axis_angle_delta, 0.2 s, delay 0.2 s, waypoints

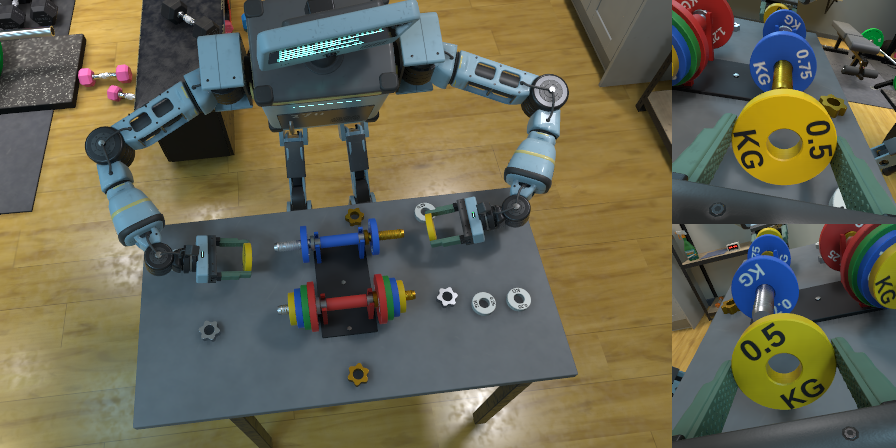R 481 -248 884, -2 96 -26, 100 2 1, 79. L 459 236 890, -4 -96 -27, -100 5 -4, 79. Base. Camera 1121 -59 2151, -49 3 -87, 11 99 -2

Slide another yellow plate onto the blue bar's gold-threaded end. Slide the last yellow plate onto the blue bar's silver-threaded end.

right position: -2.0 4.8 0.6; rotation: 0.99 0.08 -0.08 14.3; gripper: 6.9
left position: 0.2 -4.6 0.1; rotation: -0.97 0.16 0.16 14.2; gripper: 6.9
base: 0.0 0.0 0.0
